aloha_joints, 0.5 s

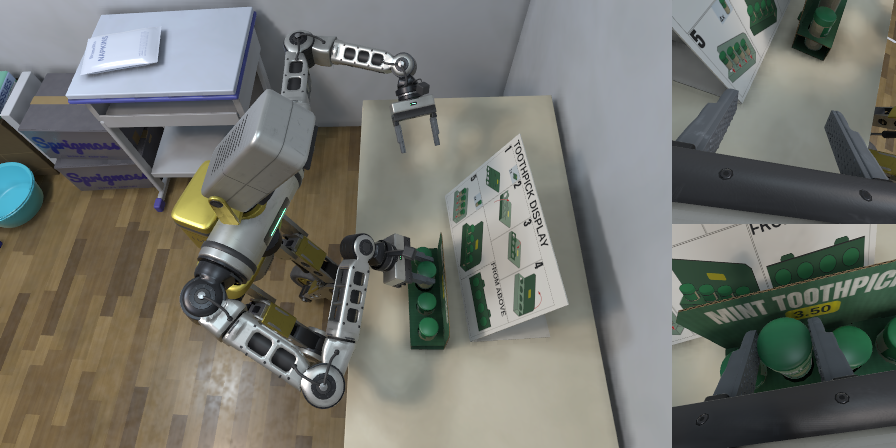R joints 74 14 -79 117 -150 90 73, 449 65 129, 71 28 -64, 36 -93 0, 44. L joints 86 116 -86 114 -38 63 -71, 321 385 165, 46 -68 -58, -83 -56 0, 81. Torso joints 327. Base. Camera 516 -357 1172, -27 39 -88, 91 39 -11
[1.493, 2.022, -1.507, 1.996, -0.663, 1.102, -1.237, 0.74, 1.295, 0.237, -1.387, 2.041, -2.611, 1.575, 1.283, 0.40, 0.327, 0.000, 0.000, 0.000]

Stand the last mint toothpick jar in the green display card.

[1.493, 2.022, -1.506, 1.996, -0.662, 1.103, -1.236, 0.74, 1.235, 0.248, -1.457, 2.023, -2.701, 1.526, 1.317, 0.31, 0.327, 0.000, 0.000, 0.000]
